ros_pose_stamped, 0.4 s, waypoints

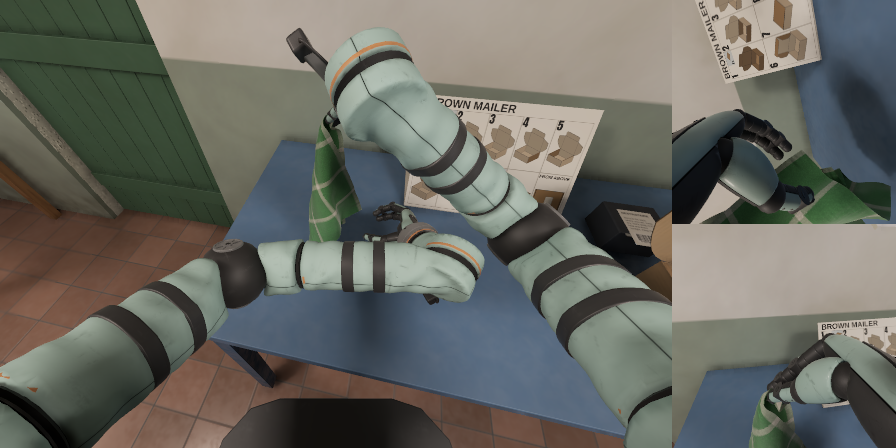R 526 5 376, 45 54 -71, 77 -64 0, 0, tips 12 37 105, 17 43 106, 3 40 105. L 460 -76 182, 42 71 -57, -87 48 -5, 42, tips 13 -12 104, 18 -66 105, 4 -67 105. Base. Head 0 46. Camera 117 -1 607, 63 0 -77, 0 -100 0
right_pose: {position: {x: 0.5263, y: 0.0048, z: 0.3760}, orientation: {x: -0.836, y: -0.394, z: -0.346, w: 0.160}}
right_gripper: {position: 0.0000}
right_thumb: {thumb_x: 0.0118, thumb_y: 0.0370, thumb_z: 0.1053}
right_index: {index_x: 0.0168, index_y: 0.0426, index_z: 0.1056}
right_middle: {middle_x: 0.0033, middle_y: 0.0399, middle_z: 0.1052}
left_pose: {position: {x: 0.4604, y: -0.0764, z: 0.1816}, orientation: {x: -0.459, y: 0.758, z: 0.217, w: 0.411}}
left_gripper: {position: 0.0418}
left_thumb: {thumb_x: 0.0126, thumb_y: -0.0122, thumb_z: 0.1044}
left_index: {index_x: 0.0177, index_y: -0.0663, index_z: 0.1053}
left_middle: {middle_x: 0.0036, middle_y: -0.0669, middle_z: 0.1055}
base: {forward: 0.0000, left: 0.0000, turn_left: 0.000}
head: {pan: 0.000, tilt: 0.798}

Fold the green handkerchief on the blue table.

right_pose: {position: {x: 0.5266, y: 0.0048, z: 0.3758}, orientation: {x: -0.837, y: -0.394, z: -0.346, w: 0.160}}
right_thumb: {thumb_x: 0.0140, thumb_y: 0.0525, thumb_z: 0.0999}
right_index: {index_x: 0.0164, index_y: 0.0310, index_z: 0.1007}
right_middle: {middle_x: 0.0038, middle_y: 0.0359, middle_z: 0.1032}
left_pose: {position: {x: 0.4826, y: -0.0702, z: 0.1735}, orientation: {x: -0.516, y: 0.715, z: 0.172, w: 0.440}}
left_gripper: {position: 0.0422}
left_thumb: {thumb_x: 0.0128, thumb_y: -0.0116, thumb_z: 0.1044}
left_index: {index_x: 0.0177, index_y: -0.0660, index_z: 0.1053}
left_middle: {middle_x: 0.0036, middle_y: -0.0670, middle_z: 0.1054}
base: {forward: 0.0000, left: 0.0001, turn_left: 0.000}
head: {pan: -0.001, tilt: 0.801}
